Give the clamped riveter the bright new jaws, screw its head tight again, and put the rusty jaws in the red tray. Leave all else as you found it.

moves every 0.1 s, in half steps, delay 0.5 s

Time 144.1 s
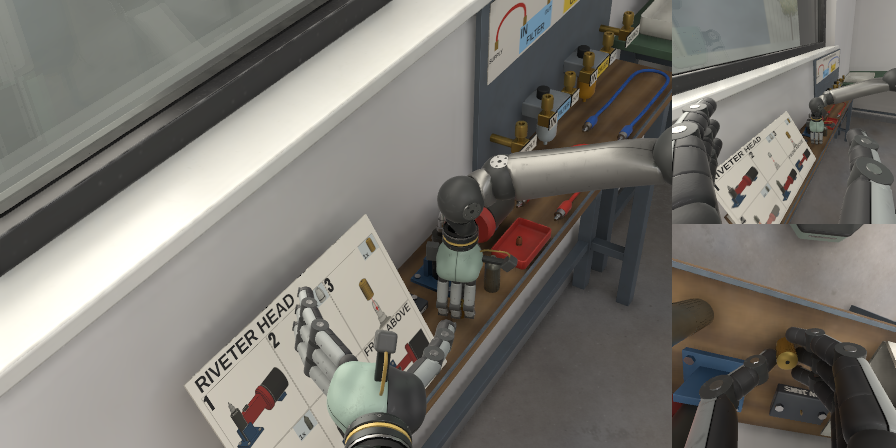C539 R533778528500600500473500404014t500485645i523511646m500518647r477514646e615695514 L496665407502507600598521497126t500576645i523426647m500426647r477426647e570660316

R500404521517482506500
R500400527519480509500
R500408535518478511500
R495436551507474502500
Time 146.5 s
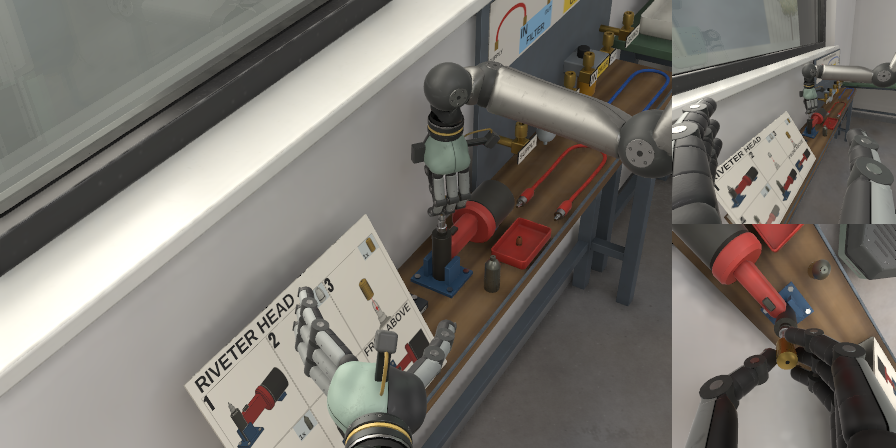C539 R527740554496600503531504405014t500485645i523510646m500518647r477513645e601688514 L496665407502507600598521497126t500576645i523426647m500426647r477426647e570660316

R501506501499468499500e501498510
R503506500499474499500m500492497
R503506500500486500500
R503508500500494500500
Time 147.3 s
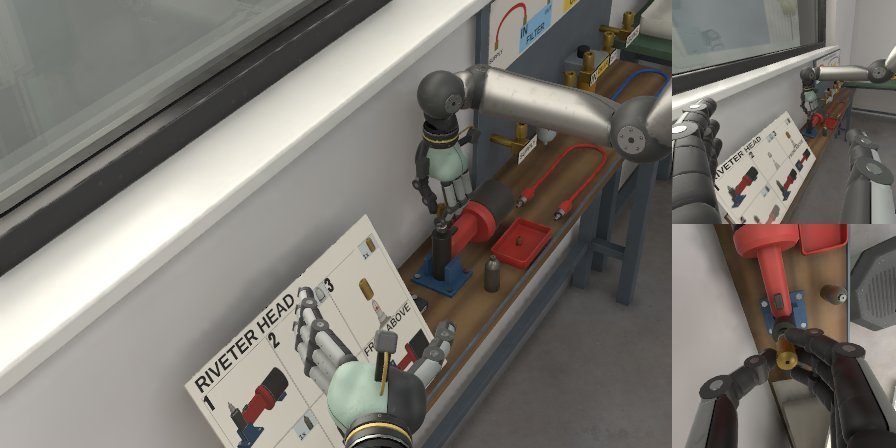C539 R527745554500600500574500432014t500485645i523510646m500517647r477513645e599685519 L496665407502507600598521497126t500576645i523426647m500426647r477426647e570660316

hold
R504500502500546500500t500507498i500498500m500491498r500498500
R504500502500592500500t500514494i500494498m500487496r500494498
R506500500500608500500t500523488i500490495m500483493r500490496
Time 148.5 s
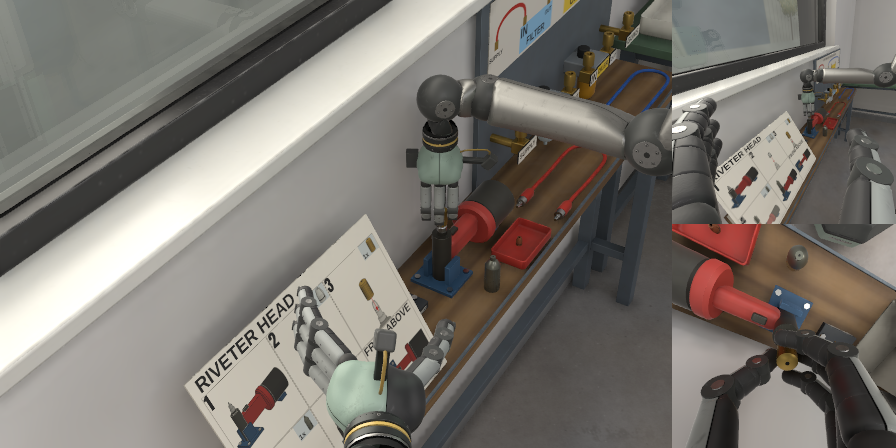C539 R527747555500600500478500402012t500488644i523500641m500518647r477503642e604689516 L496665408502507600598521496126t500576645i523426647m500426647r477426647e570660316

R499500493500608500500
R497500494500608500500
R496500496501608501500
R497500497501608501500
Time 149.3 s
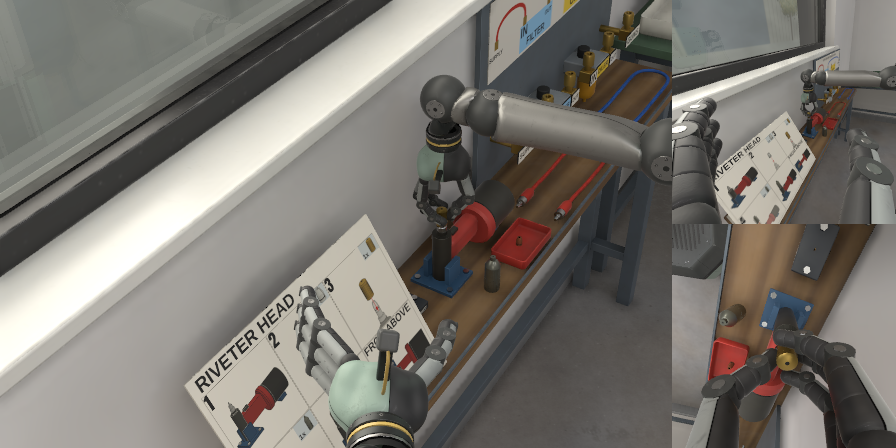C539 R528747555501600499402501520012t500488644i523499642m500517646r477502642e608692513 L496665407502507600598521496126t500576645i523426647m500426647r477426647e570660316

R496498504501522501500t500499500m500501500
R497498506501464501500i500501500r500501500
R497500506500416500500t500500499i500502500m500501500r500502500
R500500503500394500500t500501499m500501500
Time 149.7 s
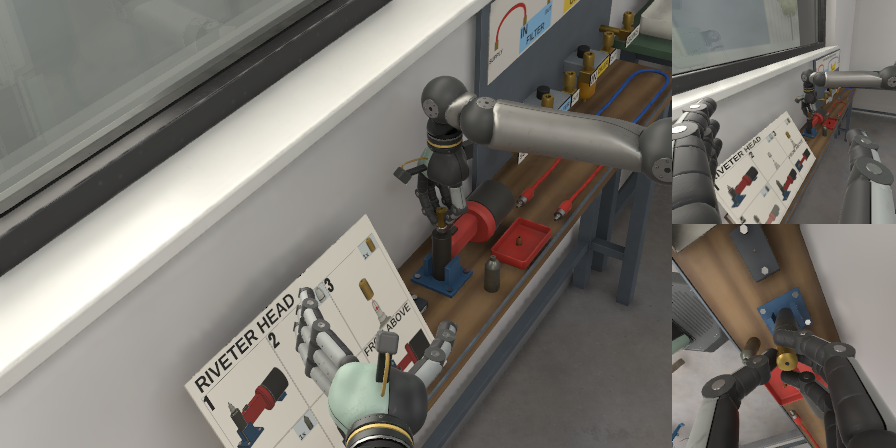C539 R528747554500600499456501590012t500488644i523499642m500517646r477502642e607692513 L496665407502507600598521497126t500576645i523426647m500426647r477426647e570660316

R501498501501390501500t500500499i500504500m500503500r500504500
R503498503501388501500t500496499i500511502m500507500r500510502
R501498501500388500500t500493499i500517504r500514504
R501498501500390500500t500493500i500516504m500504500r500513504
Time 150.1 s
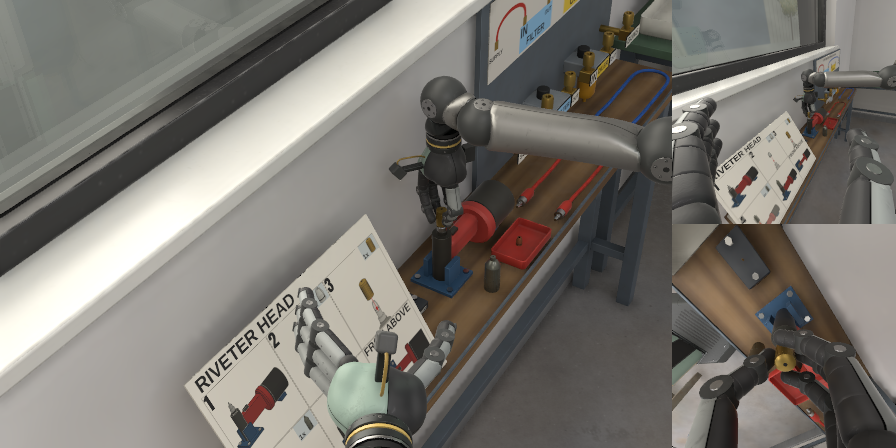C539 R528747554500600500455500589017t500484645i523500642m500518647r477502642e607692514 L496665407502507600598521497126t500576645i523426647m500426647r477426647e570660316

R503498500499394501500t500496500m500501500r500509503
R503498500499394501500i500506501m500499500r500505501
R503498500500392500500m500498500
R503500500500390500500m500497500r500502500
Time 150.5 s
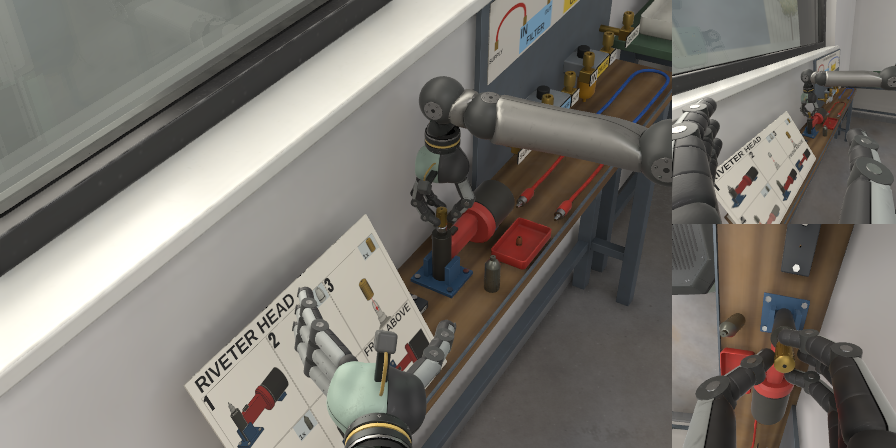C539 R528747554500600500403500526024t500481645i523507643m500523647r477509643e608692513 L496665407502507600598521497126t500576645i523426647m500426647r477426647e570660316

R501500501500392500500
R501498501500392500500m500498500
R503498500500392500500
R503498500500392500500
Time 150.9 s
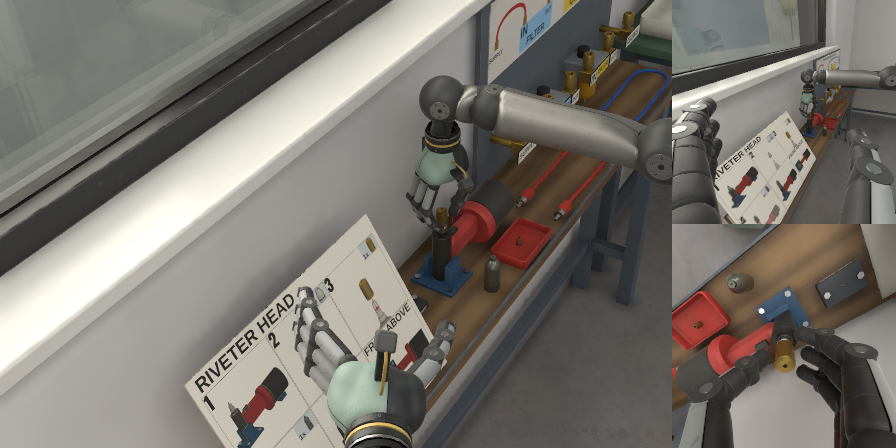C539 R528747554500600500416500446030t500476645i523520646m500525647r477520646e607692513 L496665407502507600598521497126t500576645i523426647m500426647r477426647e570660316

R503498500500394500500e487488515
R503498500499394501500
R503498500500392500500
R503498500500392500500e483480526
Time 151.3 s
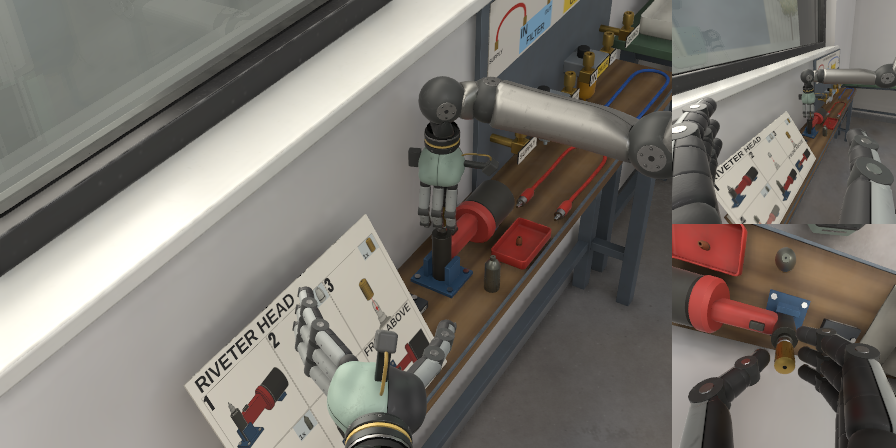C539 R528747554500600500484500401028t500476645i523521646m500522647r477521646e605690515 L496665407502507600598521497126t500576645i523426647m500426647r477426647e570660316

R501498501500394500500t500501500i500499500m500498500r500499500e491488514
R503498500500392500500t500504500i500496500m500495500r500496500e495492510
R503496500500400500500t500508500m500495500r500492500e495492510
R504496502500438500500i500496500m500495500r500496500
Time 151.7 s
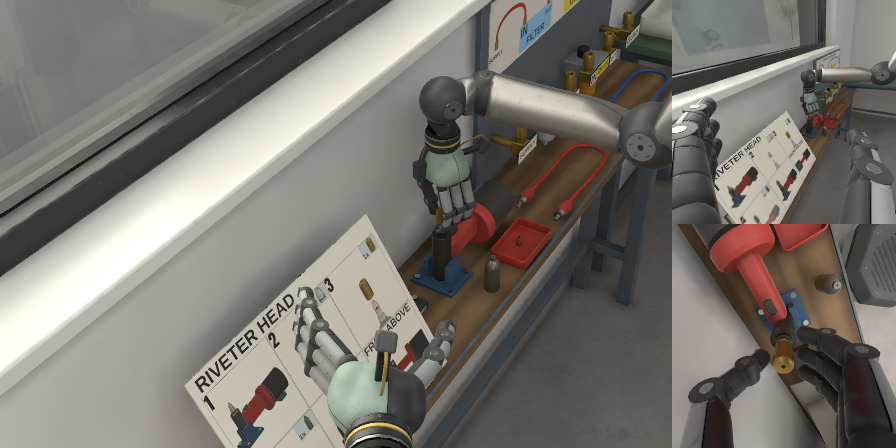C539 R527747554500600500562500421027t500476645i523521646m500522647r477521646e602688518 L496665407502507600598521497126t500576645i523426647m500426647r477426647e570660316

R504498502500478500500t500504500i500496500m500495500r500496500
Rt500499500i500496500m500495500r500496500
Rt500499500i500496500m500500499
R503500500499508501500t500506498i500499499m500496498r500499499
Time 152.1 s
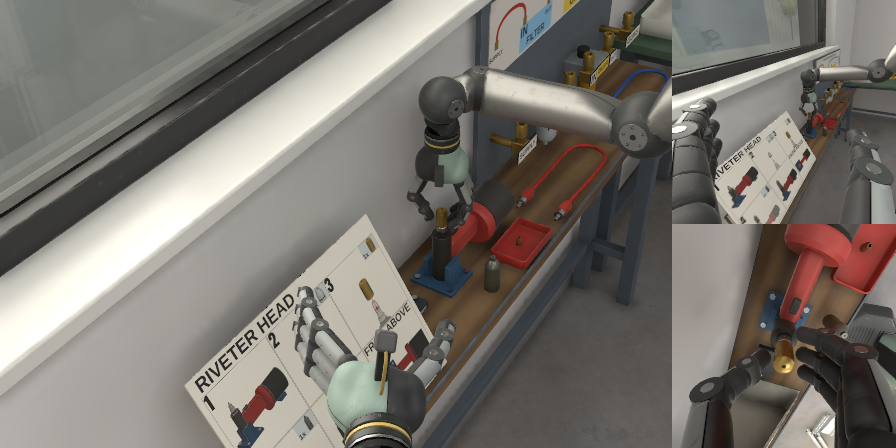C539 R527747554500600500600500491023t500478645i523519646m500519647r477519646e600685521 L496665407502507600598521497126t500576645i523426647m500426647r477426647e570660316

R503500500499546501500t500517494i500495498m500491497r500495498
R503498500500588500500t500525489i500491496m500486495r500491496
R504498502500604500500t500524488i500490496m500484494r500490496
R506500500500606500500t500523488i500492497m500482493r500492497
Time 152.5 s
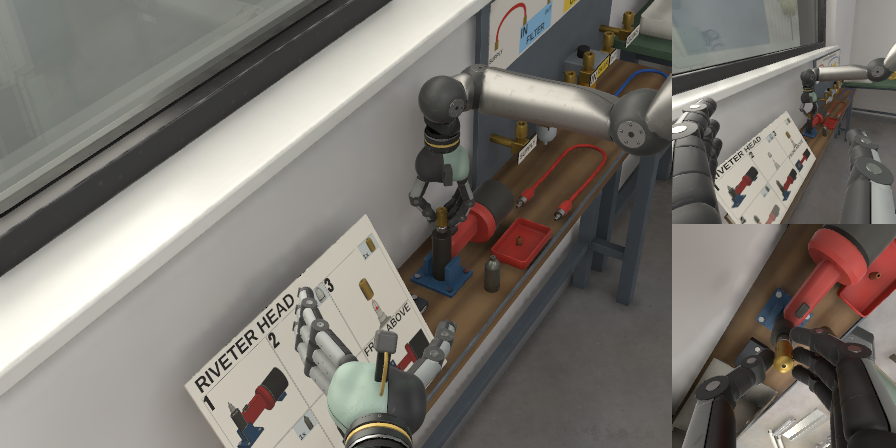C539 R527747554500600500600500510017t500481645i523515646m500516647r477514646e599684522 L496665407502507600598521497126t500576645i523426647m500426647r477426647e570660316

R507498499500608500500t500521490i500496499m500480493r500496499
R509498498500610500500t500519491i500499500m500480493r500499500
R506498497500610500500t500517492i500501501m500481493r500501501
R506500497500608500500t500515493i500502501m500482494r500502501
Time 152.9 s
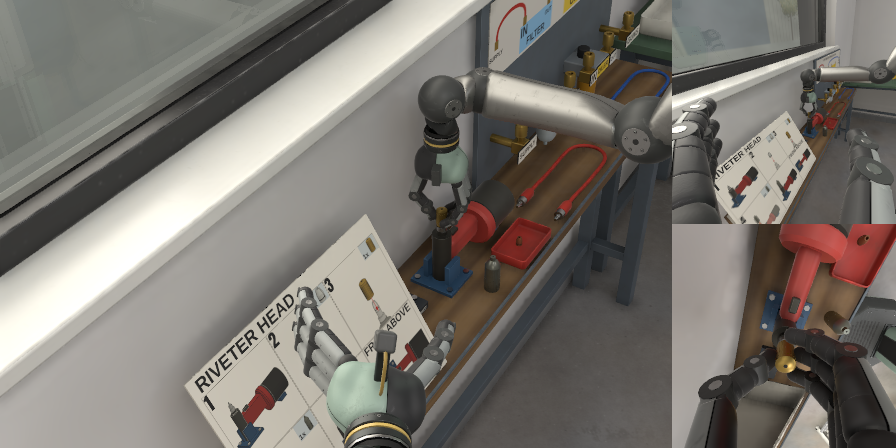C539 R527747554500600500594500466013t500486644i523508643m500517647r477507644e600686520 L495665407502507600598521497126t500576645i523426647m500426647r477426647e570660316

R504500496500608500500t500513494i500503501m500485495r500503501
R504498496500608500500t500512495i500503501r500503501
R503500497500610500500t500511495i500503501r500503501
R501500499500610500500i500502501
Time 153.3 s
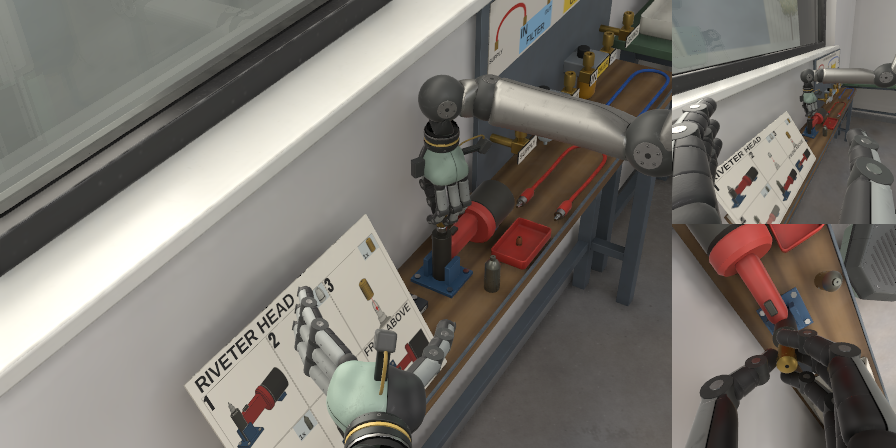C539 R527747555500600500539500408013t500487644i523503642m500517647r477502642e604689516 L496665407502507600598521497126t500576645i523426647m500426647r477426647e570660316

R501498499500608500500
R501500499500608500500
R500500500500610500500
R500498500500610500500
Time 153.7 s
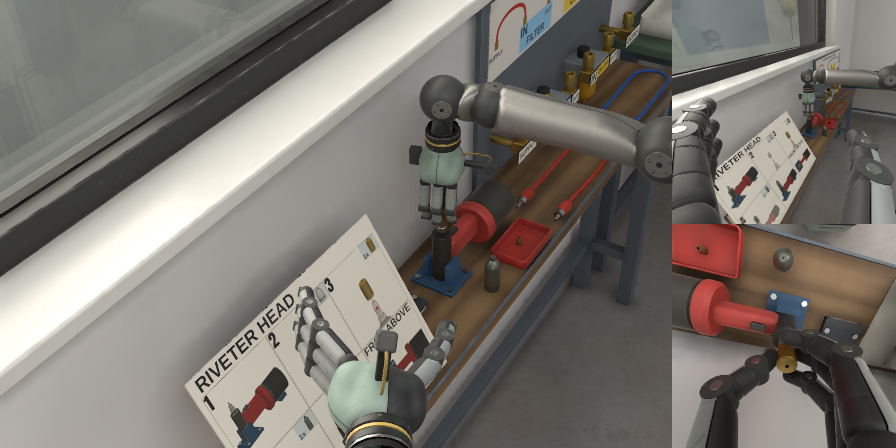C539 R528747555500600500459500409013t500486644i523505643m500518647r477505643e607691513 L496665407502507600598521496126t500576645i523426647m500426647r477426647e570660316

R500498500500610500500
R500500503500610500500
R500500503500608500500
R500498503500608500500t500513494m500485494
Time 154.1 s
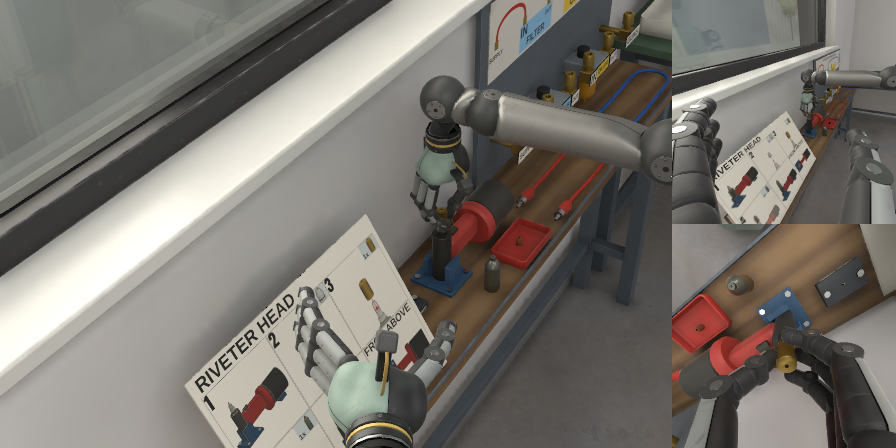C539 R528747554500600500409500458013t500486644i523507644m500517647r477506644e608692513 L496665407502507600598521497126t500576645i523426647m500426647r477426647e570660316

R501498504500608500500e477486507
R501500504501602499500t500511496i500499500m500488496r500499500
R501500504501568499500t500504499i500499500m500496499r500499500
R501498504500522500500t500499500i500501500m500501500r500501500
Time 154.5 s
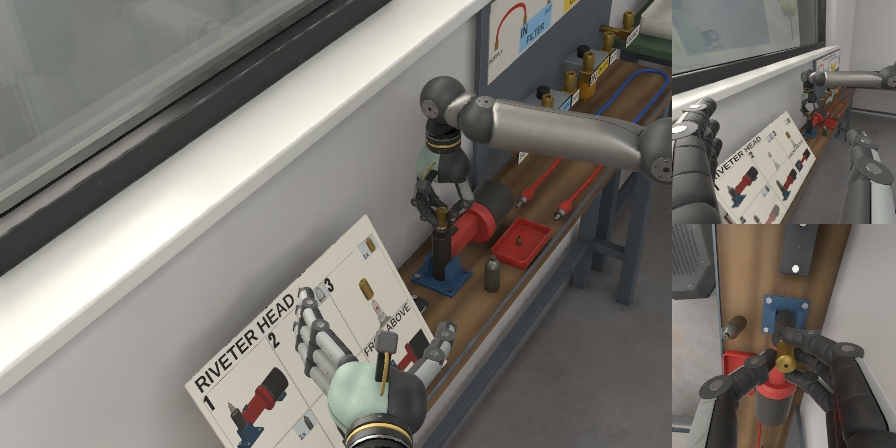C539 R528747554500600499408500539013t500486644i523507644m500517647r477506644e607692513 L496665407502507600598521497126t500576645i523426647m500426647r477426647e570660316

R504498504500462500500
R503500503501414501500t500500499i500502500m500501500r500502500
R503500503501394501500t500500499i500502500m500502500r500502500
R503498503500390500500t500499499i500504500m500504500r500504500
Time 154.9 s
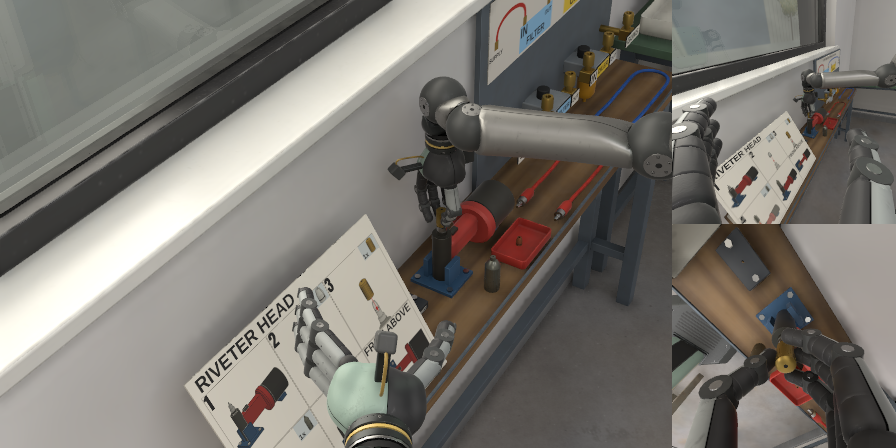C539 R527747554500600500470500595014t500485644i523507644m500517647r477506644e604690514 L496665407502507600598521497126t500576645i523426647m500426647r477426647e570660316

R503498503500392500500t500495499i500509501m500505499r500510501
R501498501501392501500t500493500i500510502m500503500r500511502
R501500499501390501500t500495500i500509502r500509502
R504500499500392500500t500498501i500506502r500506502
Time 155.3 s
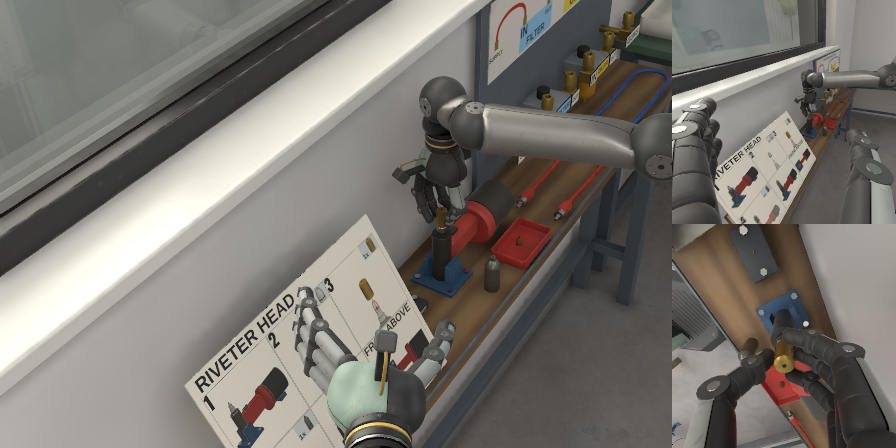C539 R527747554500600500446500584017t500482645i523508644m500518647r477507644e605690514 L496665407502507600598521497126t500576645i523426647m500426647r477426647e570660316

R503498500500392500500
R501498501500392500500r500502501
R501498501500392500500i500501500m500499499
R503498500500394500500i500501500
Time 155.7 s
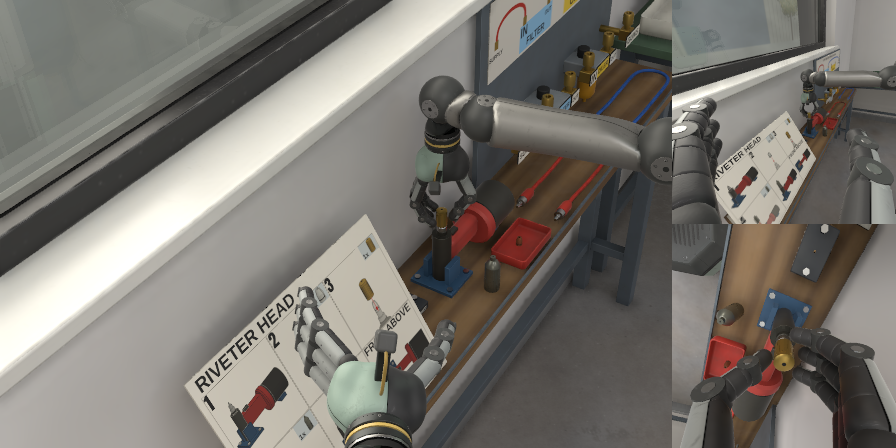C539 R527747554500600500400500505027t500478644i523516645m500522647r477517645e607692513 L496665407502507600598521497126t500576645i523426647m500426647r477426647e570660316

R503500500500392500500
R503500500500394500500
R503498500499392501500
R501498501499390501500
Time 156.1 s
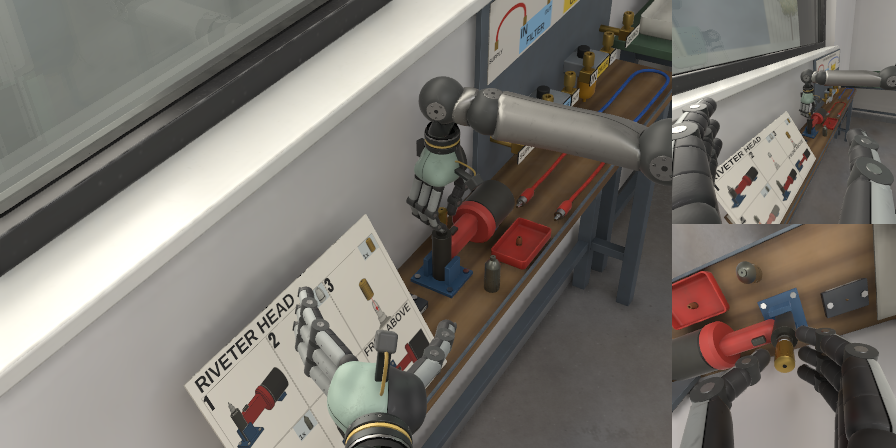C539 R527747554500600500429500430028t500477645i523521646m500522647r477521646e608692513 L496665407502507600598521497126t500576645i523426647m500426647r477426647e570660316

R503500500500392500500e487490512
R503498500500394500500
R503498500500392500500
R503498503500390500500t500502500i500499500m500499500r500498500
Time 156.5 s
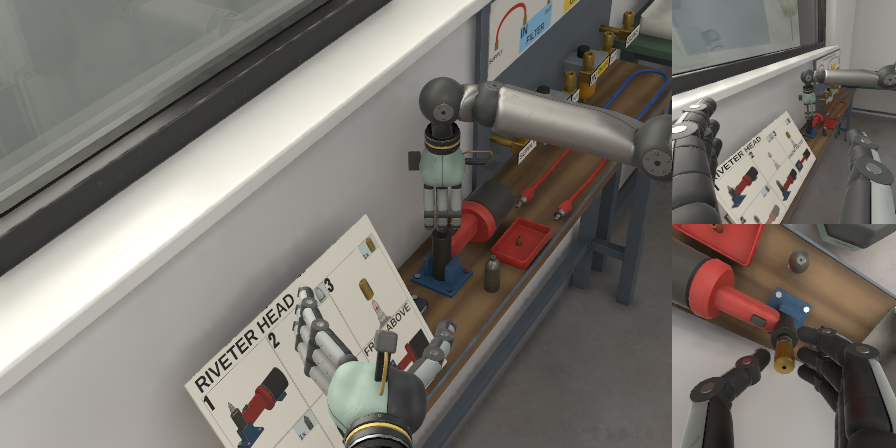C539 R527747554500600500503500400027t500477645i523521646m500521646r477521647e606691514 L496665407502507600598521497126t500576645i523426647m500426647r477426647e570660316

R503498503500392500500t500505500i500495500m500495500r500495500
R503498500500400500500t500505500
R504498499500440500500t500505500i500495500r500495500
R503498500500478500500t500505500i500495500m500496500r500495500
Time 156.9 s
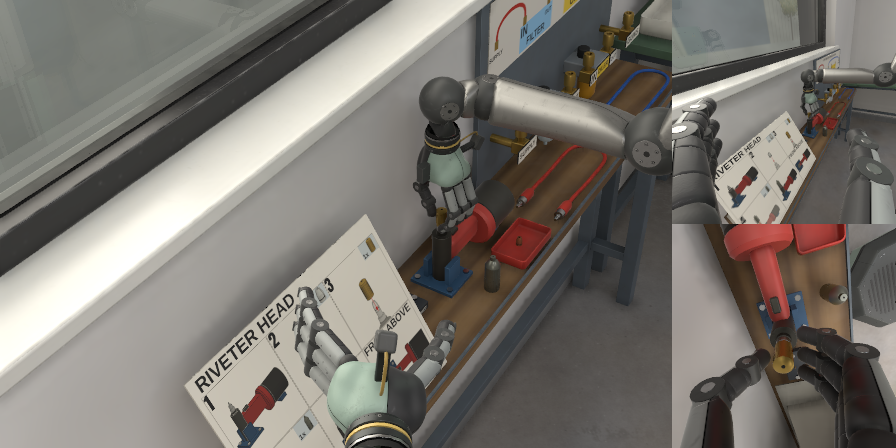C539 R527747554500600500576500435027t500477645i523521646m500521646r477521647e603689516 L496665407502507600598521497126t500576645i523426647m500426647r477426647e570660316

R503498500t500501500i500495500m500496500
Rt500504498i500499499m500498499r500498499
Rt500514494i500495498m500493498r500495498
Rt500523489i500491496m500489496r500490496
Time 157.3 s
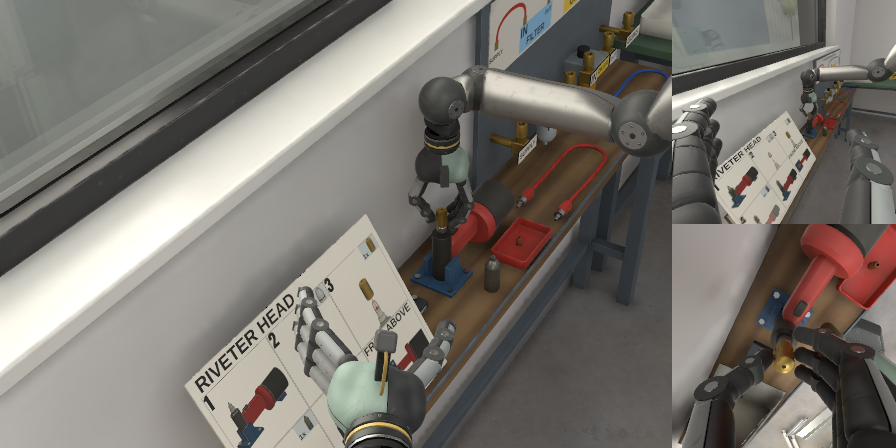C539 R527747554500600500600500500020t500480645i523518646m500518646r477517647e600685522 L496665407502507600598521497126t500576645i523426647m500426647r477426647e570660316

R503498500500526500500t500525488i500490496m500487495r500489496
R506498500500570500500i500492497m500484494e512518478
R508498500499600501500m500482493
R510498499499608501500t500519491
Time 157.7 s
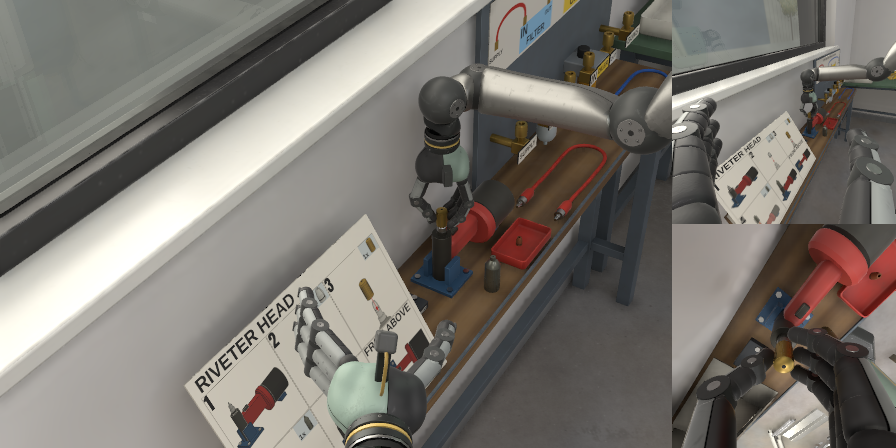C539 R527747554500600500599500510017t500482645i523513646m500516647r477513646e599684523 L496665407502507600598521497126t500576645i523426647m500426647r477426647e570660316

R510498499500608500500t500517493i500501501m500483494r500501501
R509498498500610500500t500515493i500502501r500502501
R509498498500610500500t500514494i500503502m500485495
R506498497500610500500t500513494i500503501m500486495r500503501
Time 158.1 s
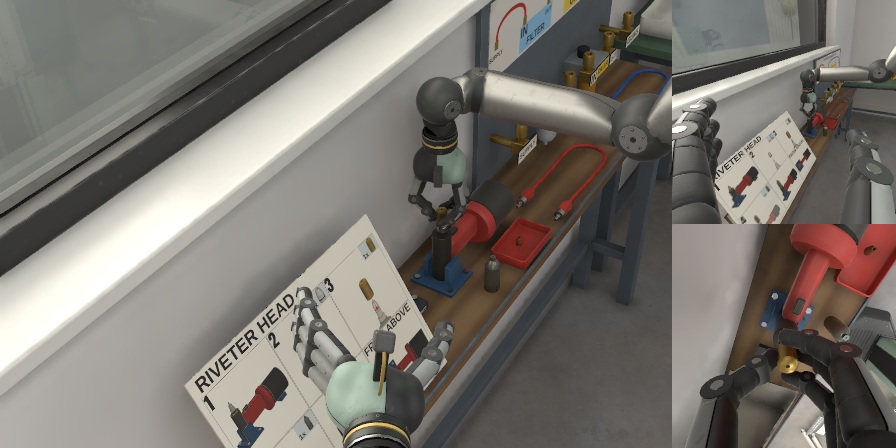C539 R527747554500600500597500476013t500487644i523503642m500519647r477502642e600686521 L495665407502507600598521497126t500576645i523426647m500426647r477426647e570660316

R506498497500610500500t500511495i500503501m500487496r500503501
R504498496500610500500m500488496
R503498497500610500500t500510496r500502501
R503498497500608500500
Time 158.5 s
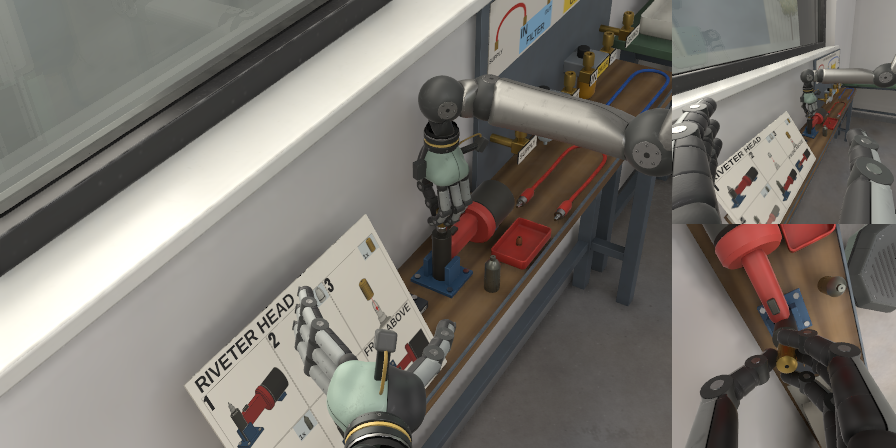C539 R527747555500600500548500413014t500486644i523503643m500518647r477503643e604689516 L496665407502507600598521496126t500576645i523426647m500426647r477426647e570660316

R501498499500610500500t500512495m500487496
R501500499500610500500
R501498499500610500500r500499500
R500498500500612500500
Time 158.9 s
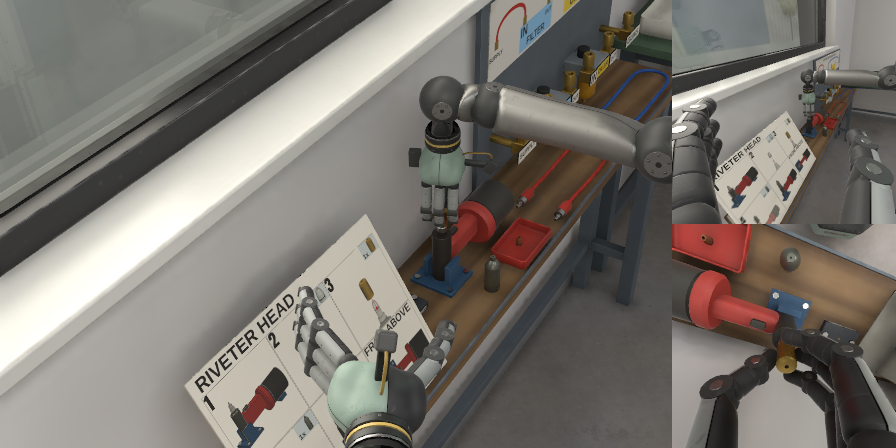C539 R528747555500600500468500405014t500486644i523506644m500518647r477505644e607691514 L496665407502507600598521496126t500576645i523426647m500426647r477426647e570660316

R500498500501612501500
R501498501501610501500
R500498503501610501500t500511496
R500498503500610500500
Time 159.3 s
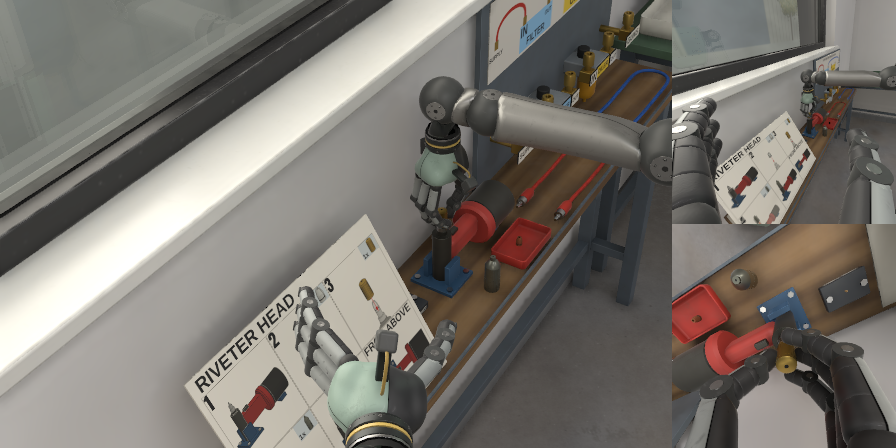C539 R528748554500600500409500458014t500486645i523507644m500518647r477506644e608692513 L496665407502507600598521497126t500576645i523426647m500426647r477426647e570660316

R500498503499610501500
R501498504500610500500t500510496i500501501m500488496r500501500e474484504
R501500504500588500500t500505498m500494498
R501500504501548501500t500501500i500499500m500501500r500499500
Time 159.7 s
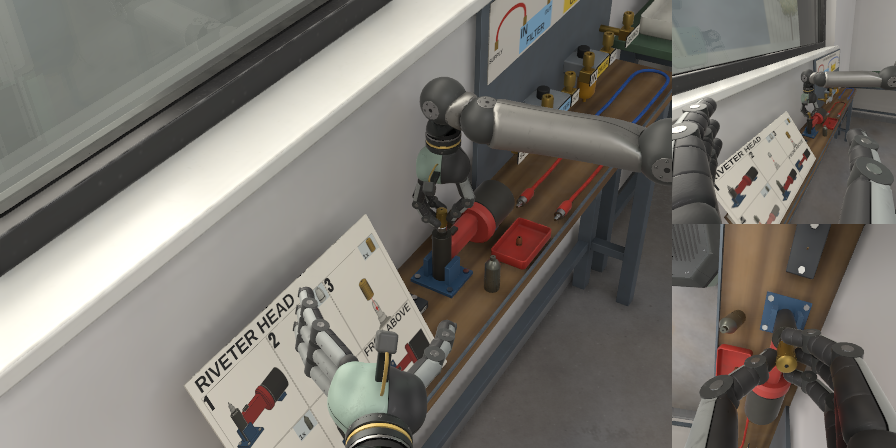C539 R528748554500600500408500539014t500486645i523507644m500517647r477505644e608692513 L496665407502507600598521497126t500576645i523426647m500426647r477426647e570660316

R503498503503494500500t500500499i500500499r500501500
R504498504501436499500t500500499i500501499m500501500
R504500504500402500500t500500499m500501500r500502500
R503500503500392500500t500499500i500502500m500502500r500502500
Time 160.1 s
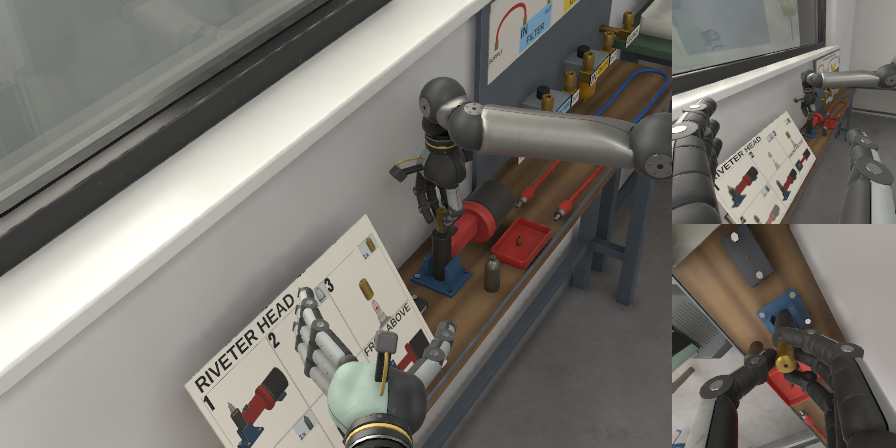C539 R527748554500600499463501593014t500485645i523507644m500517647r477505644e604690514 L496665407502507600598521497126t500576645i523426647m500426647r477426647e570660316

R501498501501390501500t500496500i500506501m500505500r500506501
R501498501501392501500t500493500i500510502m500506500r500512502
R503498500499392501500i500510503m500503500r500512502
R503498500500392500500t500497500i500508502m500500499
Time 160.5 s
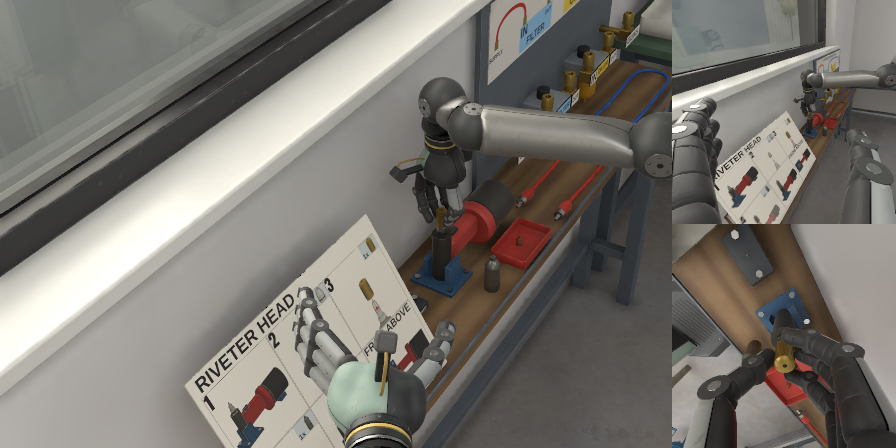C539 R528748554501600500446500584018t500483645i523507644m500518647r477506644e604690514 L496665407502507600598521497126t500576645i523426647m500426647r477426647e570660316

R503500500500392500500i500505501r500505501
R504500502500392500500m500498500
R504498502500390500500m500499500
R503498500500392500500i500501500
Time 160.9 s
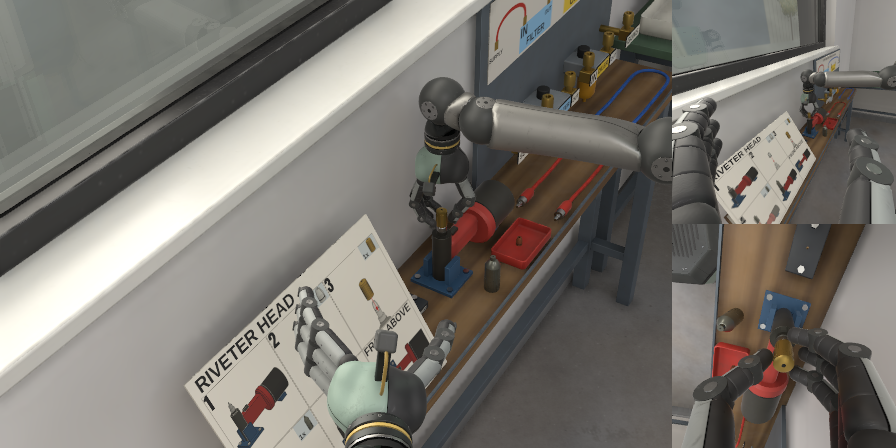C539 R527748554500600501401500516027t500478645i523514645m500523647r477514645e607692513 L496665407502507600598521497126t500576645i523426647m500426647r477426647e570660316

R501498501500394500500
R501498501500394500500
R503498500500392500500
R503498500500392500500e488494508
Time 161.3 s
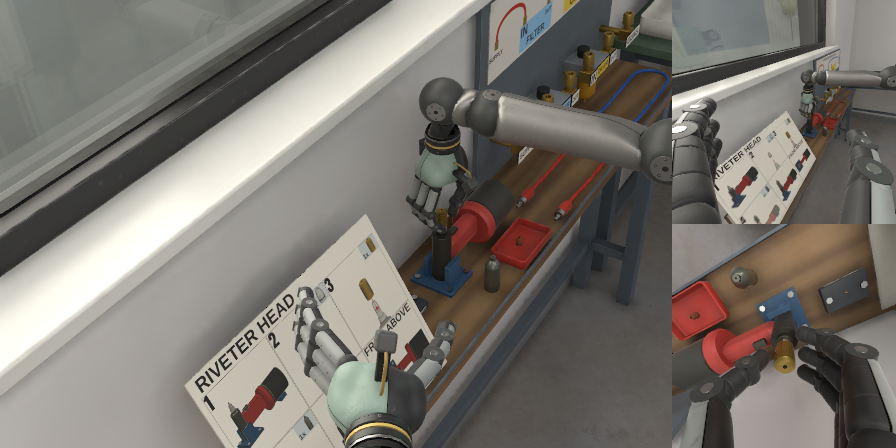C539 R528748554500600500422500437028t500476645i523521646m500522647r477521647e608692513 L496665407502507600598521497126t500576645i523426647m500426647r477426647e570660316

R503500500500394500500
R503498500500392500500
R501498501500392500500
R501498501500392500500
